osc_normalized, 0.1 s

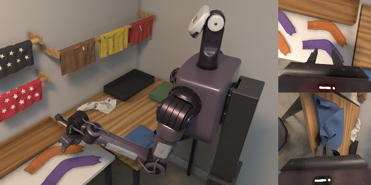R 267 -63 838, 71 -9 -70, 69 -8 71, 7. L 536 297 961, 42 0 -91, 0 -100 0, 46. Base. Camera -166 885 1822, 42 -73 -54, -86 -51 3

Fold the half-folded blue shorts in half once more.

[-0.001, 0.001, -0.007, -0.009, -0.034, 0.001, 0.91, 0.000, 0.000, 0.000, 0.000, 0.000, 0.000, 0.16, 0.000, 0.000, 0.000]
